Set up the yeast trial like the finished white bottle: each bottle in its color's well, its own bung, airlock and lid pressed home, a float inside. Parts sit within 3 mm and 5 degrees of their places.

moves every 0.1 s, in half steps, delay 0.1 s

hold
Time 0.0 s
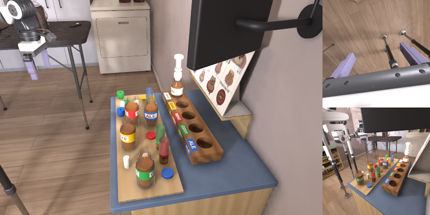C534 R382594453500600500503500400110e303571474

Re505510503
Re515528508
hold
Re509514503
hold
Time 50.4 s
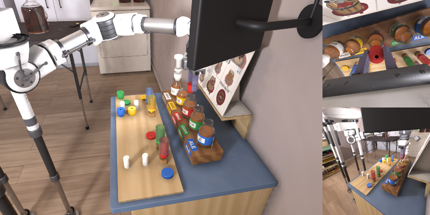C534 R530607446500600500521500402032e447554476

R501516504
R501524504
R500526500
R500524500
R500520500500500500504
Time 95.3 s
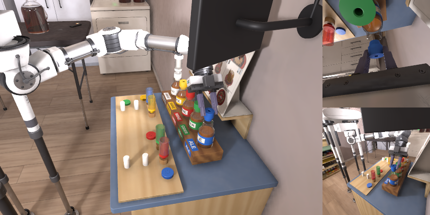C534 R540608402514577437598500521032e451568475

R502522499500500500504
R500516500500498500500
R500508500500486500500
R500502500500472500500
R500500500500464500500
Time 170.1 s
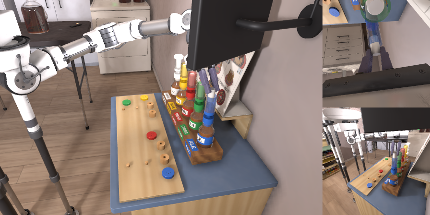C534 R540588403527576441591500542020e448564477

hold
hold
R502504499502500499511
hold
hold
hold
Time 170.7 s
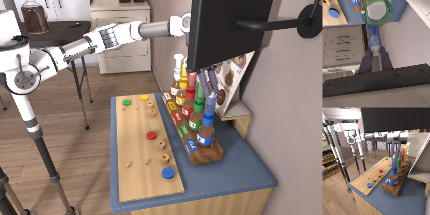C534 R540588403527576441591500542027e448565477

hold
R500504500
hold
hold
hold
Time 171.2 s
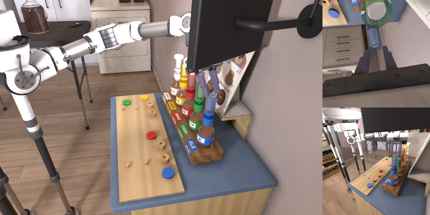C534 R540588403527576441591499542031e448564477

hold
hold
hold
R496480499
R487460498501500502528
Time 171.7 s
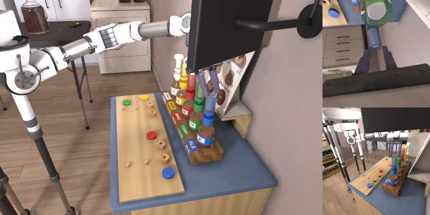C534 R540587403527576441591500542031e447564477

R468462498
R449484497
R434512498500502500500
R425538496
R425552488
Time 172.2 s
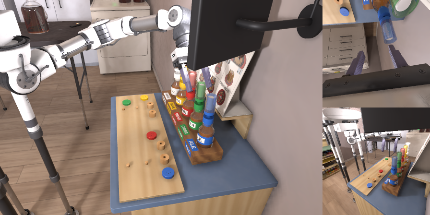C534 R526586402527577442591500541059e438563484

R428558477501502502500
R439560461501504502500
R450562449
R463560436500502500500
R475558428500502500500
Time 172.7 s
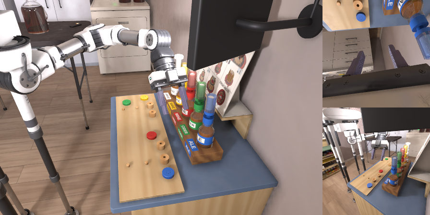C534 R510602390525577441592500539059e434568488

R483566432500502500500
R488574441500502500500
R492582454
R494588468
R495594478
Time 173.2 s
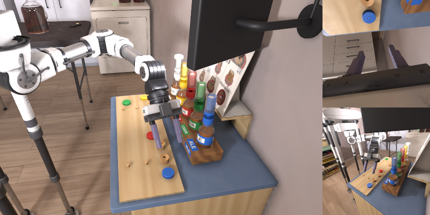C534 R507623375524577441592500538059e441574483

R498592486
R498576494
R499556498
R500530500
R500510500
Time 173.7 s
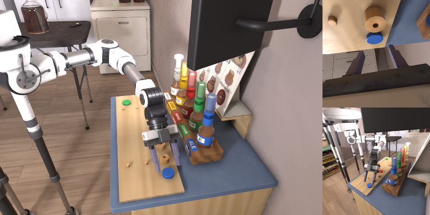C534 R506640373524576440592500538059e443582482

hold
hold
R503514503
R506530505
R505534503
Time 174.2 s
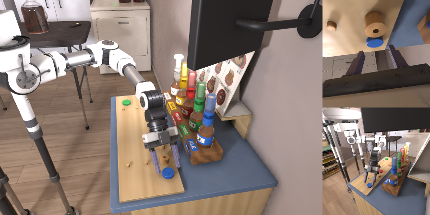C534 R507644374524577441592500538059e443584481

R503530501
R500518500
hold
hold
R500508500503502501477
hold
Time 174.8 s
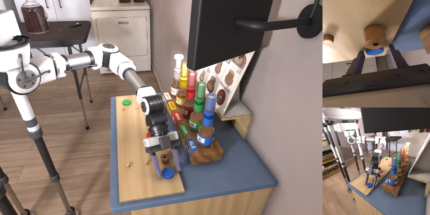C534 R507647374524576440592500538059e443586481

hold
hold
hold
R500508500
hold
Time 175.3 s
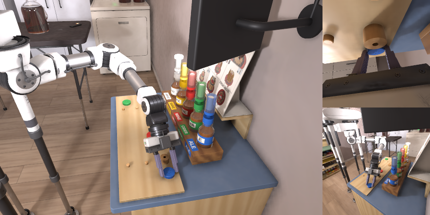C534 R507647374524577440593500537040e443586481

R500508500500500500496
hold
hold
R500480500
R501450502
R502418506
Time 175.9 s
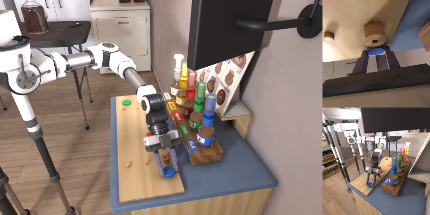C534 R507642374524577440593500538040e443583482

R502402512
R503398522500502500500
R506402532500504500500
R508408544500506500500
R509416556500506500500
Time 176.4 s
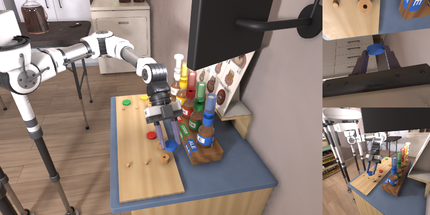C534 R509616382523577440594500535040e438572485

R516422564500508500500
R525426566498508501500
R537428557499508503500
R549426543500510500500
R562426524500510500500
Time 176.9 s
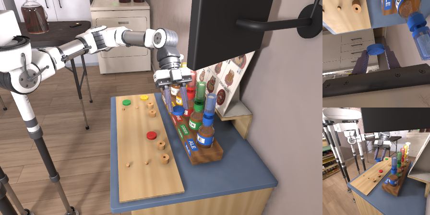C534 R517595398518577438596500528040e437568486

R573430511500508500500
R576438501500506500500
R572450496500506500500
R558480496
R539508496501502497500
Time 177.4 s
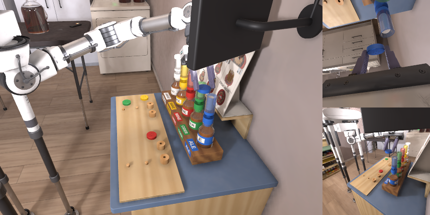C534 R536581399513577437598501521040e451562473

R521514500
R506506500500500500500
hold
hold
R508504512500500500504
R514508523
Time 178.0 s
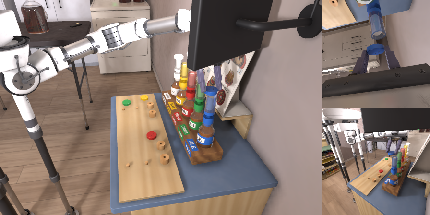C534 R538583399513577437598500521040e453563471

R510514520
R506520511
R504524505
R503524501
R500518500
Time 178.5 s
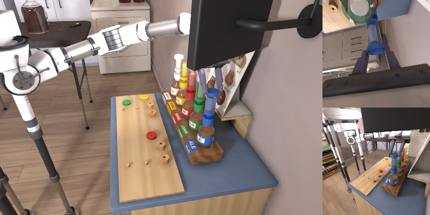C534 R541588402513577437598500521039e453566472

R500514500
R500516500
R500522500
R500528500
R500534500
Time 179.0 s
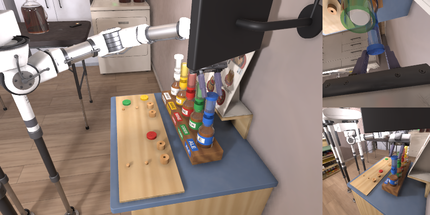C534 R540590402514576436598499521039e452568473

hold
R502530499
hold
hold
R502514499503500501500
R502502499501502502500
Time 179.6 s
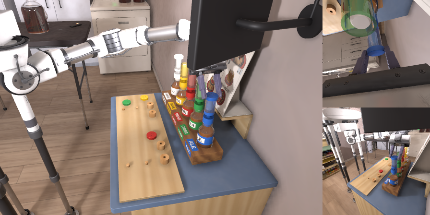C534 R540591402514575436598499521039e452568473

R502500499501508502500
R500500500500512500500
R499500498500510500500
R499500498500504500500
hold
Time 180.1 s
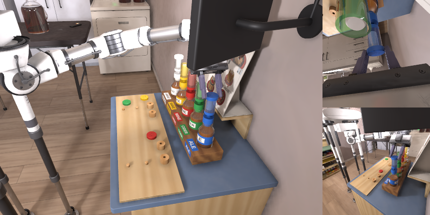C534 R541591402510576435599500515039e454569471

hold
R500498500500500500490
R500496500
R502496499
hold
R500498500
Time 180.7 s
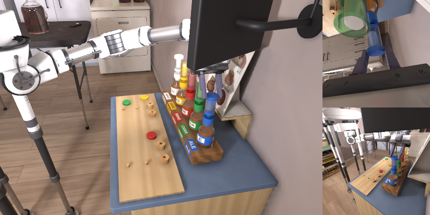C534 R541591402509576435599500514039e454568471

R500500500
hold
R500500500500500500516
hold
hold
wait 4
